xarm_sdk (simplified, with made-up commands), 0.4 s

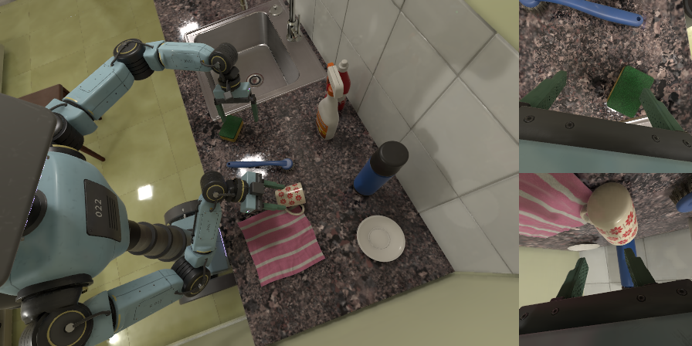R 539 -73 1013, 79 -29 -53, 30 95 -7, 55. L 501 247 1011, -7 -37 -93, -90 42 -10, 110. Camera 504 -265 1744, 0 37 -93, 94 -31 -12
right.set_servo_cartesian([539.1, -72.7, 1012.8, -172.9, 57.5, 168.4])
right.set_gripper_position(425)
left.set_servo_cartesian([501.4, 247.3, 1010.8, -173.7, -21.4, -117.4])
left.set_gripper_position(850)

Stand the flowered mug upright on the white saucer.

right.set_servo_cartesian([546.6, -66.4, 1020.5, -165.7, 44.3, 198.9])
right.set_gripper_position(711)
left.set_servo_cartesian([501.5, 247.4, 1010.7, -173.7, -21.4, -117.4])
